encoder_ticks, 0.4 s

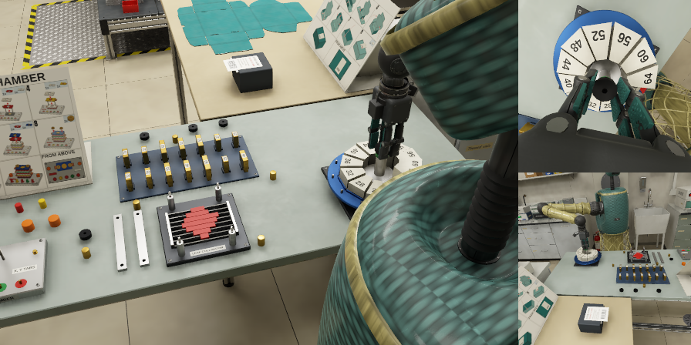R joints 129 73 49 127 97 81 -31, 557 -372 138, 0 0 -100, -99 17 1, 35. Torso joints 648. Base. Camera -159 391 899, 66 -39 -64, -51 -86 -1
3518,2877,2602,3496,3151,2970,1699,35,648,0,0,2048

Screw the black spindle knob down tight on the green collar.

3523,2872,2597,3496,3153,2968,2242,26,648,0,0,2048
